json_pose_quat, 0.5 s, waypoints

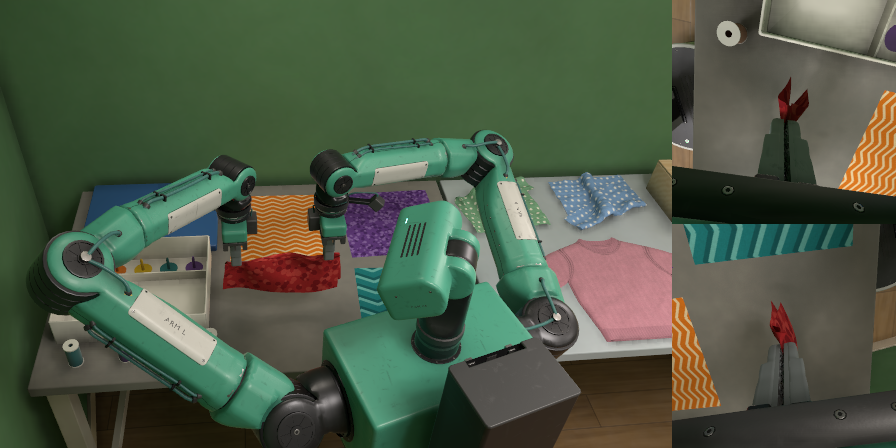R 427 30 185, 0 0 -100, -97 25 0, 2. L 476 216 185, 0 1 -100, 97 -25 0, 2. Base. Camera -484 448 1136, 68 -32 -66, -39 -92 5
{"right": {"position": [0.427, 0.030, 0.185], "rotation": [0.001, -0.614, 0.789, 0.001], "gripper": 0.002}, "left": {"position": [0.476, 0.216, 0.185], "rotation": [0.002, -0.790, -0.613, -0.002], "gripper": 0.002}, "base": [0.000, 0.000, 0.000]}

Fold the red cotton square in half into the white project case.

{"right": {"position": [0.427, 0.024, 0.185], "rotation": [0.000, -0.611, 0.792, 0.001], "gripper": 0.000}, "left": {"position": [0.479, 0.209, 0.185], "rotation": [0.004, -0.793, -0.609, -0.006], "gripper": 0.005}, "base": [0.000, 0.001, 0.008]}
